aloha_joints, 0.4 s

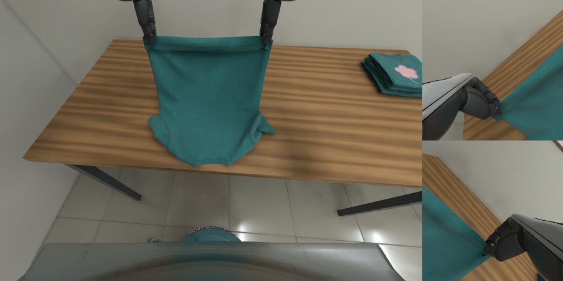R joints 118 31 -93 84 73 -76 56, 644 -148 242, 0 0 -100, 100 0 0, 0, tips 15 37 125, 21 50 126, 3 46 124. L joints 119 33 -94 86 74 -75 56, 643 165 243, 0 0 -100, -100 -1 0, 0, tips 14 -38 125, 21 -51 126, 5 -49 126. Torso joints 223. Base. Head 0 58. Camera 173 0 462, 53 0 -85, 0 -100 0
[2.074, 0.579, -1.636, 1.495, 1.288, -1.306, 0.970, 0.00, 0.014, -0.038, 0.125, 0.021, -0.051, 0.126, 0.005, -0.049, 0.126, 2.058, 0.534, -1.615, 1.470, 1.279, -1.320, 0.978, 0.00, 0.015, 0.037, 0.125, 0.021, 0.050, 0.126, 0.003, 0.046, 0.124, 0.223, 0.000, 0.000, 0.000, 0.001, 1.014]

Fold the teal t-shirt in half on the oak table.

[2.039, 0.556, -1.644, 1.442, 1.266, -1.267, 0.953, 0.00, 0.020, -0.076, 0.106, 0.019, -0.028, 0.114, 0.005, -0.036, 0.118, 2.036, 0.508, -1.640, 1.408, 1.269, -1.270, 0.956, 0.00, 0.020, 0.073, 0.106, 0.018, 0.027, 0.113, 0.005, 0.039, 0.119, 0.224, 0.000, 0.000, 0.000, 0.000, 1.014]
